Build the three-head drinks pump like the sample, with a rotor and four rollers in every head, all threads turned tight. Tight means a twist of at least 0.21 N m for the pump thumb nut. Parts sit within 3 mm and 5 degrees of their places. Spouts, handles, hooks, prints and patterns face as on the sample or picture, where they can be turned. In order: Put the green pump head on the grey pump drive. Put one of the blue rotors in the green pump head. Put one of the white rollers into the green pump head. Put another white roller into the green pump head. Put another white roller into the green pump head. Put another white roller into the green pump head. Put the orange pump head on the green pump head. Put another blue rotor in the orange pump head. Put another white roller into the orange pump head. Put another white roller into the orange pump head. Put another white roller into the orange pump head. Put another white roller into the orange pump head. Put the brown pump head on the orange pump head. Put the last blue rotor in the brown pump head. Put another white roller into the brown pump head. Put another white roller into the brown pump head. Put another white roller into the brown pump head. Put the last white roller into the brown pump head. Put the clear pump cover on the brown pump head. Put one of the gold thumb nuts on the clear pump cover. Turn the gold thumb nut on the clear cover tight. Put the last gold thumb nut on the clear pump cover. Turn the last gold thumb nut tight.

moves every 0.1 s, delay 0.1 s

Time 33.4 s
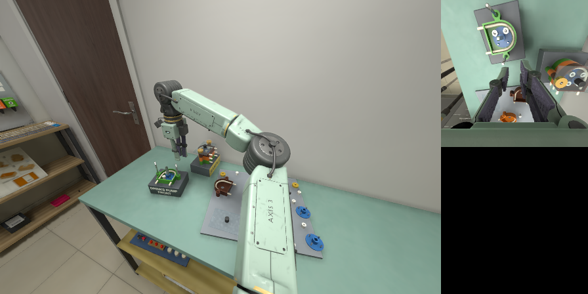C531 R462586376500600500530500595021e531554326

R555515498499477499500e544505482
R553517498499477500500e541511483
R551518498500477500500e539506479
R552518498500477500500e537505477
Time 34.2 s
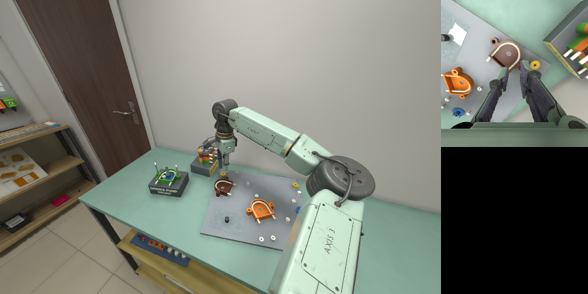C531 R508601374500600500462500593021e566559308

R550525498500477500500
R541525499500480499500
R530522499500484499500
R518516499500489499500
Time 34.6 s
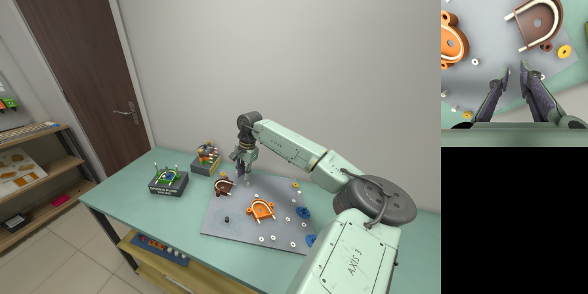C531 R528611373500600500435500576021e577565299

R508508500500495500500
hold
hold
hold
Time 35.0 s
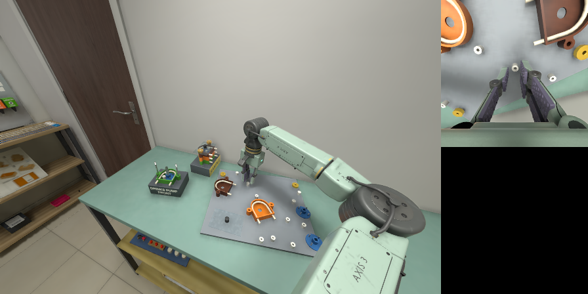C531 R533616373500600500427500569021e579568297

R499505500
R499510500
R500511500
R500508499500500500488
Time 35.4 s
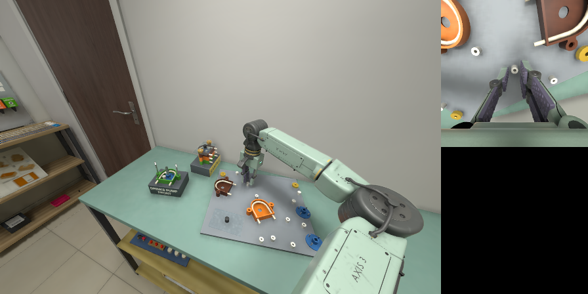C531 R533618373500600500427500569021e580569297

R500504499
R500502500
hold
R499500500500500500497
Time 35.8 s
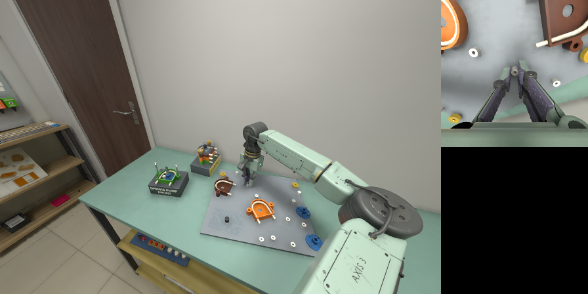C531 R533620373500600500427500569011e580570297

hold
hold
R498487500500497500500
R493473500500493500500
